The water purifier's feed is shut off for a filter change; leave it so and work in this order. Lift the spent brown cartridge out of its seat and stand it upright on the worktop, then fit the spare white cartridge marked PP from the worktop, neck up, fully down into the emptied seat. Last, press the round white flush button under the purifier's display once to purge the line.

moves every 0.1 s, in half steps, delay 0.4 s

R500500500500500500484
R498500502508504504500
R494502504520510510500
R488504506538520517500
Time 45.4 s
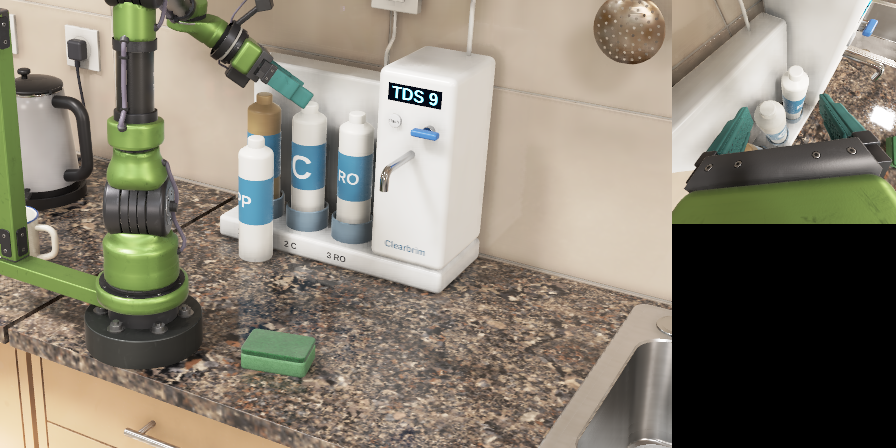C524 R491641689581558508518488402094e437579612

R482506510552532527500
R478506512560540533500
R476504512563544537500
R476504512563546539500
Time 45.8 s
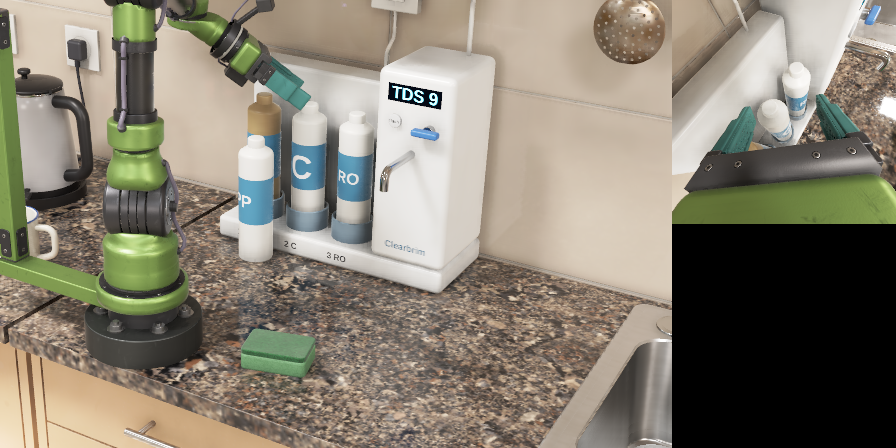C524 R489641689577563511510504401078e437579610

R476504512559550543500
R474506512555554545500
R474506512551556545500
R474504512547556547500
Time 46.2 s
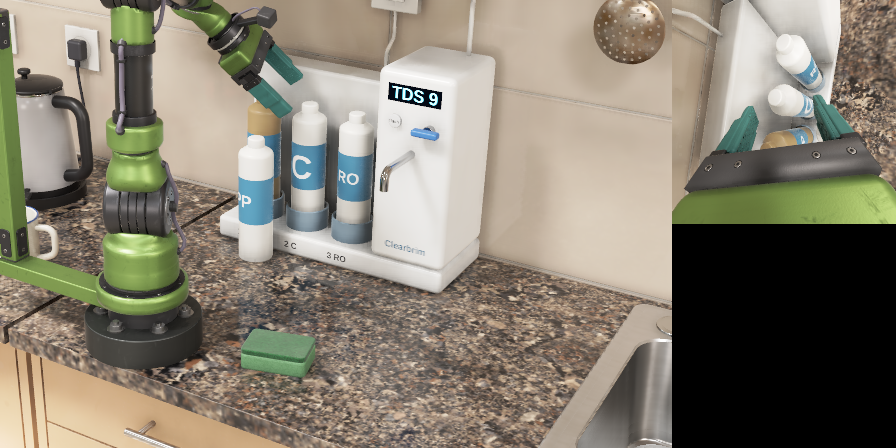C524 R485642692564574520474545415078e437579606

R474502512543558549500
R474504512539562551500
R474504510535562554500
R474504510531562554500
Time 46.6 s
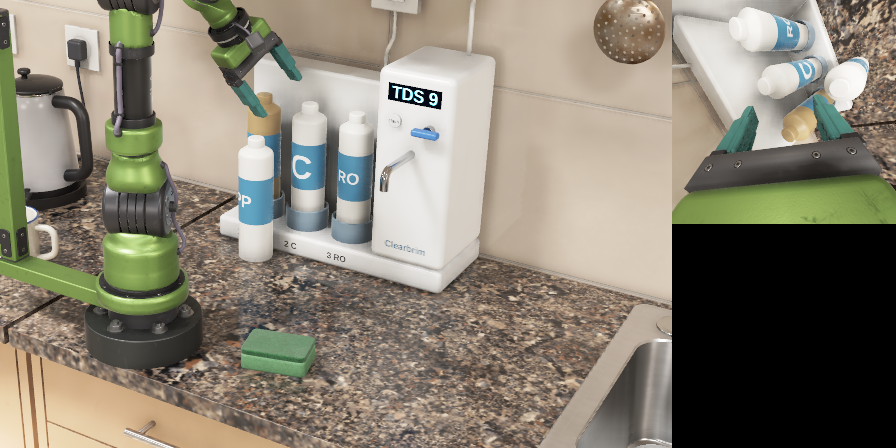C524 R479643695546584528429554455078e437579604

R476502510525560552500
R482502508517548542500
R486502506510534530500
R492500504506520518500
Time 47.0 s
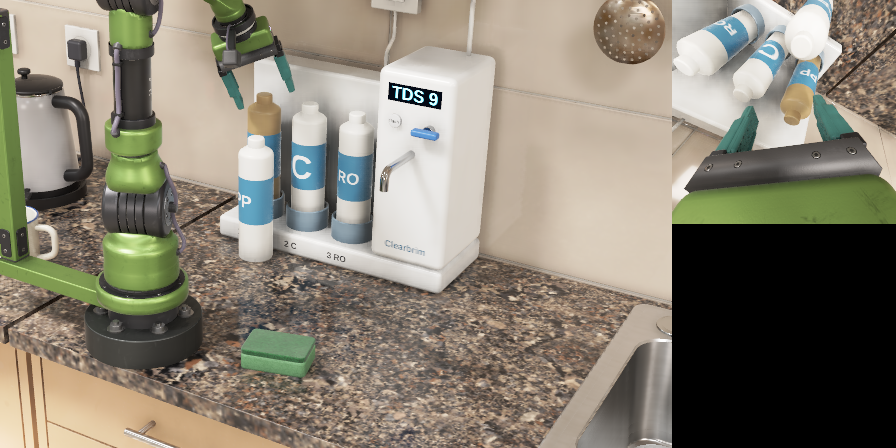C524 R474644697529590533405530500078e437579604

hold
R500500500
R500500500500500500500
hold
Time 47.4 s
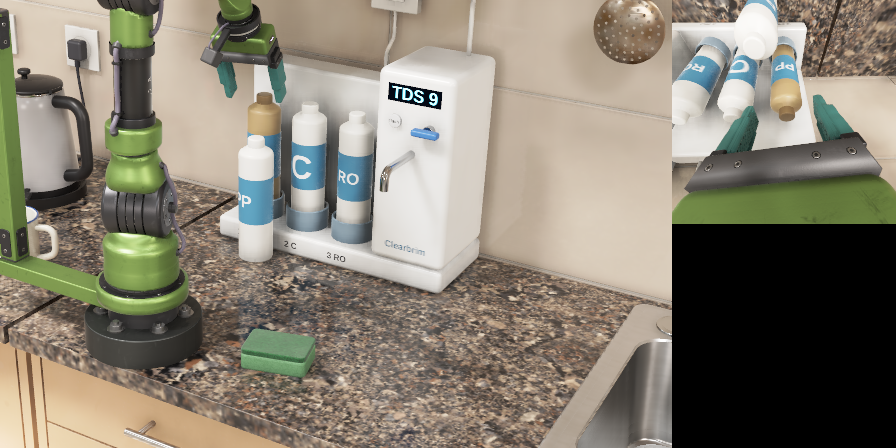C524 R470644699514592537406501535078e437579605

R502510504
R504528512
R508548522
R512564532
R514568536
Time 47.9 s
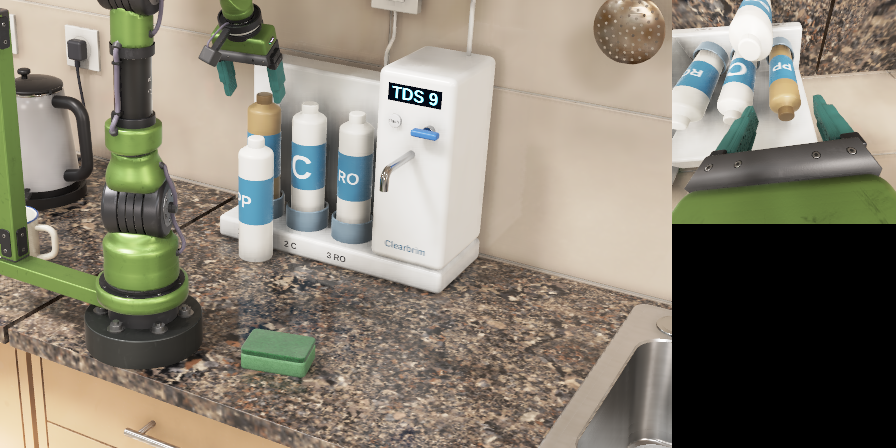C524 R471645699514592537406500535078e437579605

R512562534
R510548528
R508534520
R504520514
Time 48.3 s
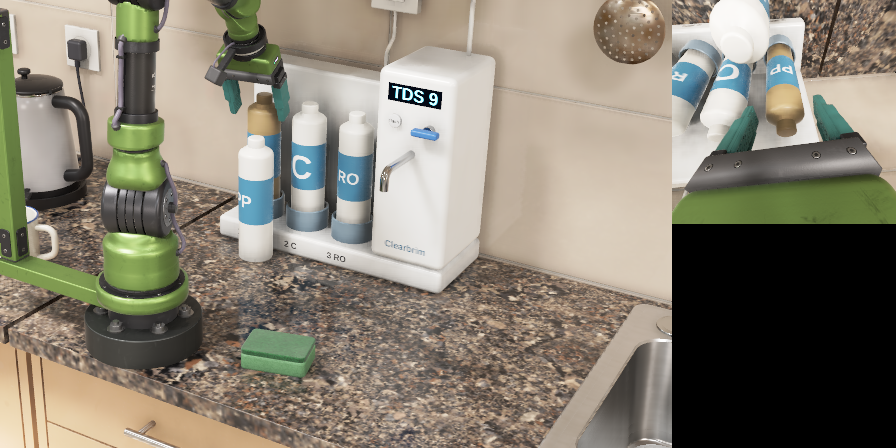C524 R473657705514592537406500535078e439579615

hold
hold
R500500500500500500460
R500500500500500500460
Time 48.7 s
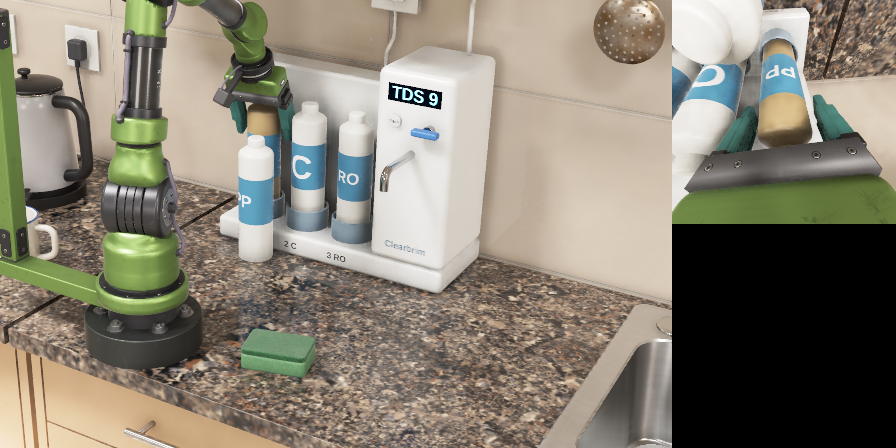C524 R475665710514592537406500535078e440580622

R500500500500500500460
R500500500500500500460
R500500500500500500460
R500500500500500500490
R500500500500500500490
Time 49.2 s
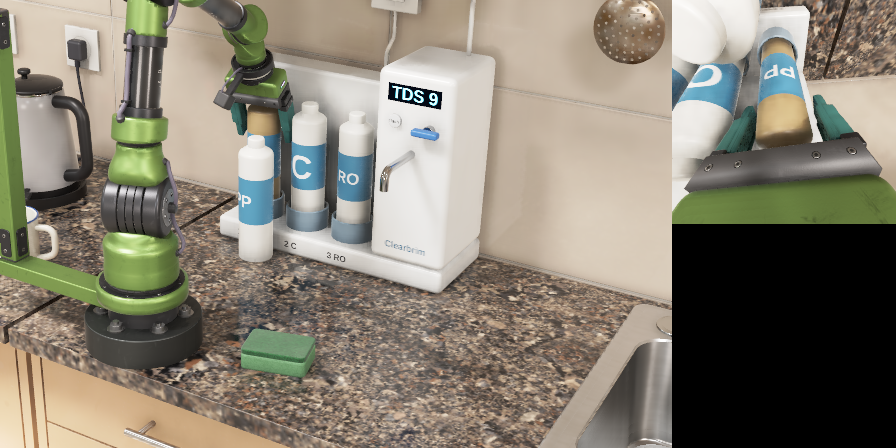C524 R475665710514592537406500535072e440580623

R500500500500500500490
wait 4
R500484500
R500464500
R500444500
R500436500
R500444500
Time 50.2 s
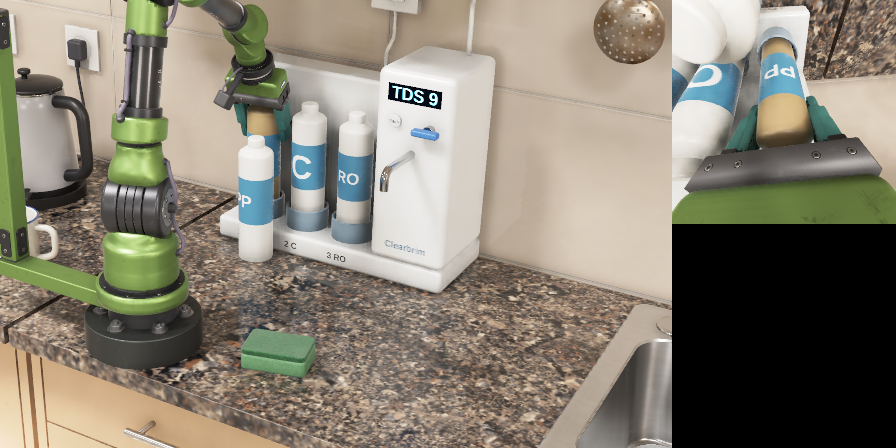C524 R475665710514592537406500535060e440580622

R500460500
R500478500
hold
hold
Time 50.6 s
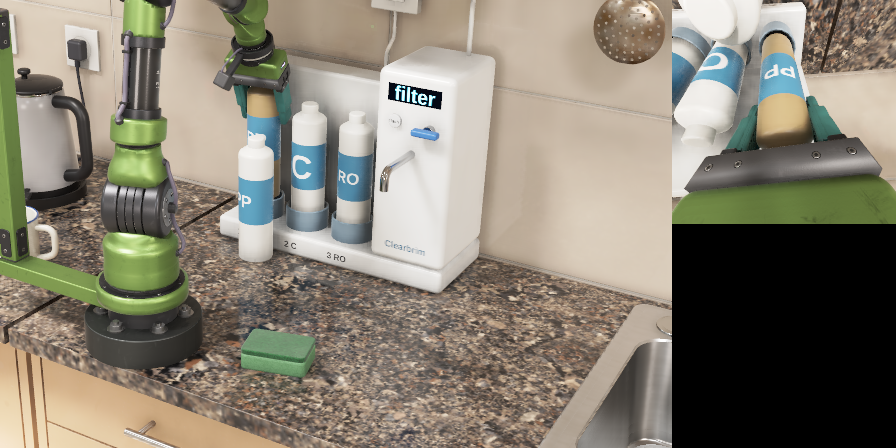C524 R475655710514592537406500535060e440580619

hold
R482500496
R462500493500498500500
R440498487
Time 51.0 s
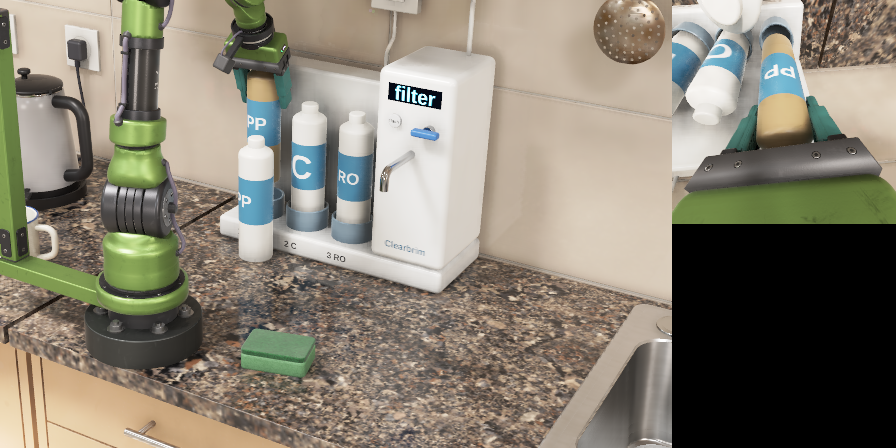C524 R475650710514592537406500535060e439579618

R426500481500498500500
R416510469
R417522461500498500500
R423536457
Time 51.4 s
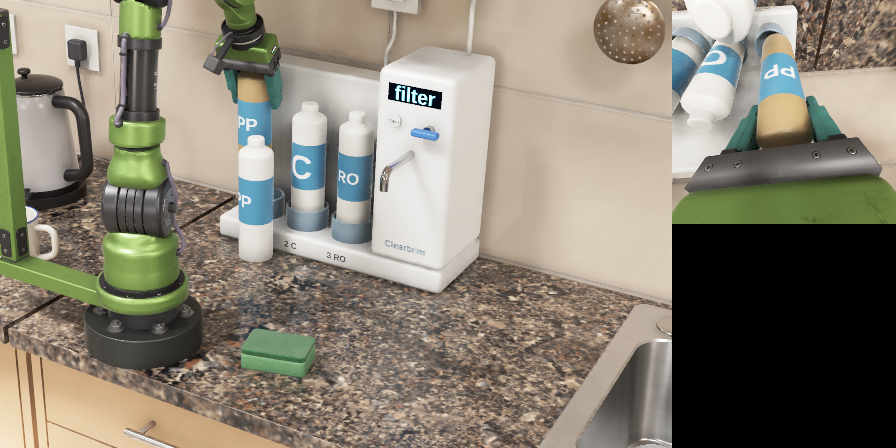C524 R468650708514592538406500535060e438579614

R431550457498496502500
R450562467
R470570480
R488570490
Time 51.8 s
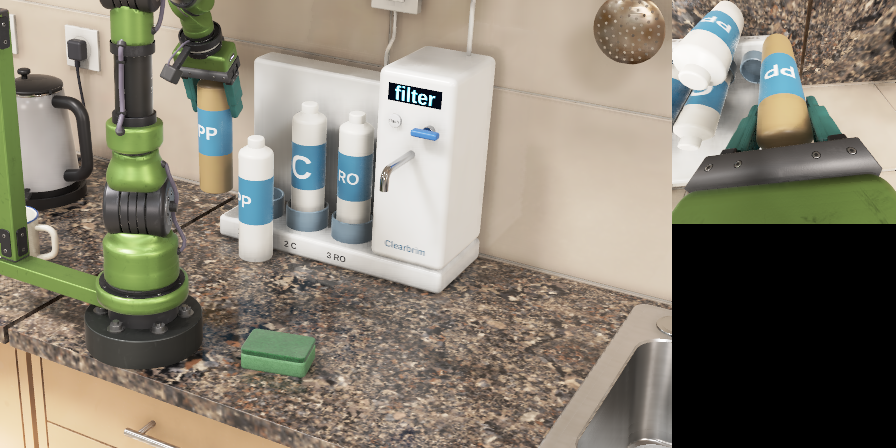C524 R450655701514591538406500533060e436579605

R496562496
R500544500
R500528500
R500512500
